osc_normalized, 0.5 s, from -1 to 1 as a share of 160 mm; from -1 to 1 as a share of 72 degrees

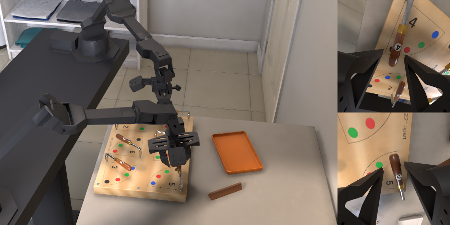R 561 -167 38, 11 8 -99, 93 35 14, 40. L 464 75 40, 6 -6 -100, 32 -94 7, 40. Camera 742 -1190 1034, -16 78 -61, 97 22 3

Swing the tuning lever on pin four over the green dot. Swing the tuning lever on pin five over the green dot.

[0.012, 0.006, -0.027, 0.002, 0.001, -0.013, -0.21, -0.007, 0.000, -0.032, 0.001, 0.005, 0.000, -0.13]
